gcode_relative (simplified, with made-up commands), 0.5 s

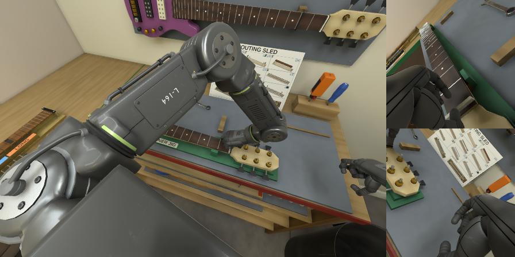R 483 -242 181, 0 1 -100, 82 57 0, 18, tips 14 18 91, 14 60 91, 6 36 62, -8 34 56, -18 32 50. L 471 93 86, 0 0 -100, 24 -97 0, 10, tips 14 -23 91, 15 -55 92, 5 -37 62, -8 -34 55, -18 -33 50. Base. Head 33 52. Camera 117 39 617, 51 34 -79, 55 -84 0

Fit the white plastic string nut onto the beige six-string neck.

T1 G91 G1 X0.0 Y0.0 Z0.0 A0.0 B0.0 C0.0 S17.8
T2 G91 G1 X0.5 Y0.6 Z-13.7 A0.0 B0.0 C0.0 S10.1
